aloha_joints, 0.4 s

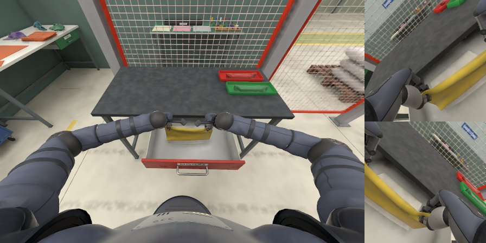R joints 54 44 -77 110 27 -69 67, 529 -143 858, 1 0 -100, 100 9 1, 0, tips 15 35 125, 21 50 126, 5 50 125, -13 48 122, -28 88 110. L joints 56 32 -80 105 25 -75 71, 535 74 858, 1 0 -100, -100 9 -1, 0, tips 15 -35 125, 21 -50 126, 2 -49 126, -13 -47 122, -27 -49 110. Torso joints 727. Base. Head 0 52. Camera 125 0 1431, 62 0 -79, 0 -100 0
[0.973, 0.564, -1.390, 1.841, 0.433, -1.305, 1.235, 0.00, 0.015, -0.035, 0.125, 0.021, -0.050, 0.126, 0.002, -0.049, 0.126, -0.013, -0.047, 0.122, -0.027, -0.049, 0.110, 0.936, 0.764, -1.352, 1.927, 0.468, -1.205, 1.175, 0.00, 0.015, 0.035, 0.125, 0.021, 0.050, 0.126, 0.005, 0.050, 0.125, -0.013, 0.048, 0.122, -0.028, 0.088, 0.110, 0.727, 0.000, 0.000, 0.000, 0.001, 0.906]

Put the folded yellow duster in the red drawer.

[0.920, 0.572, -1.411, 1.841, 0.236, -1.237, 1.304, 0.00, 0.019, -0.074, 0.106, 0.019, -0.029, 0.115, 0.005, -0.039, 0.120, -0.013, -0.047, 0.122, -0.027, -0.049, 0.110, 0.865, 0.776, -1.357, 1.935, 0.257, -1.133, 1.257, 0.00, 0.020, 0.073, 0.106, 0.019, 0.029, 0.116, 0.005, 0.041, 0.120, -0.013, 0.047, 0.122, -0.028, 0.089, 0.110, 0.726, 0.000, 0.000, 0.000, 0.000, 0.906]
